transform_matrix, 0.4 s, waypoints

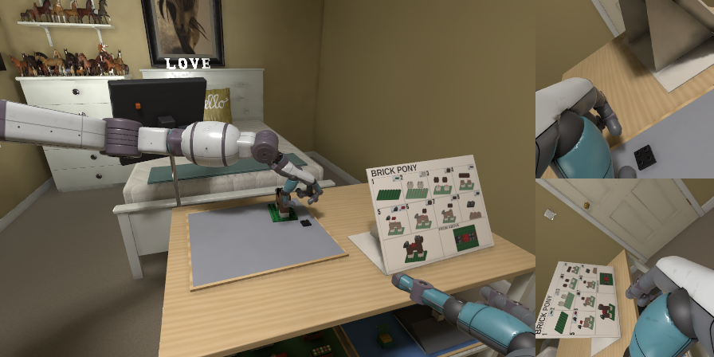R 671 -534 252, 52 82 -24, 76 -57 -31, 119, tips 21 -14 152, 30 130 154, 6 130 155. L 929 -33 86, 3 -1 -100, -91 41 -3, 28, tips 24 -25 133, 25 -92 135, 8 -54 93. Base. Camera 303 -573 541, 60 69 -40, 75 -66 0
right matrix: 0.392 0.761 0.518 0.671 0.026 -0.571 0.820 -0.534 0.920 -0.308 -0.243 0.252; gripper: 0.119; thumb: 0.021 -0.014 0.152; index: 0.030 0.130 0.154; middle: 0.006 0.130 0.155
left matrix: -0.408 -0.912 0.026 0.929 -0.913 0.408 -0.015 -0.033 0.003 -0.030 -1.000 0.086; gripper: 0.028; thumb: 0.024 -0.025 0.133; index: 0.025 -0.092 0.135; middle: 0.008 -0.054 0.093
base: 0.000 0.000 0.000

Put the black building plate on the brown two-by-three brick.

right matrix: 0.383 0.761 0.523 0.670 0.027 -0.576 0.817 -0.533 0.923 -0.299 -0.241 0.252
left matrix: -0.399 -0.917 0.007 0.936 -0.917 0.399 -0.004 -0.042 0.001 -0.008 -1.000 0.049; thumb: 0.024 -0.024 0.133; index: 0.025 -0.092 0.134
